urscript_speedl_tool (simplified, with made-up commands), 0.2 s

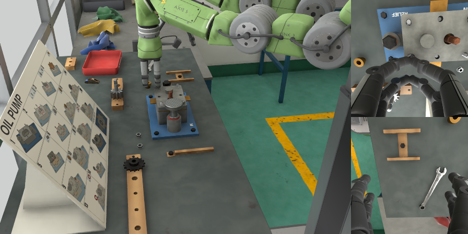R -19 495 1274, 0 100 0, -99 0 -13, 126, tips 18 -74 147, 18 74 146, -18 74 147, -18 -75 147. L -80 514 997, 0 100 1, 5 1 -100, 0, tips 18 7 145, 18 -6 146, -18 -5 146, -18 6 145. Base. Camera 606, -1 54 84, 100 2 0

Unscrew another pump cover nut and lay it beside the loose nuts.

right: speedl(in_tool([0.000, 0.000, 0.000, 0.00, 0.00, 0.00]), a=5)
right: rq_move(0)
right: set_thumb([0.000, 0.000, 0.000])
right: set_index([0.000, 0.000, 0.000])
right: set_middle([0.000, 0.000, 0.000])
right: set_ring([0.000, 0.000, 0.000])
left: speedl(in_tool([0.008, 0.036, 0.003, -0.01, -0.01, -2.15]), a=5)
left: rq_move(255)
left: set_thumb([-0.001, -0.011, -0.009])
left: set_index([0.000, 0.012, -0.010])
left: set_middle([0.000, 0.017, -0.011])
left: set_ring([0.000, -0.013, -0.010])
set_base([0.000, 0.000, 0.00])
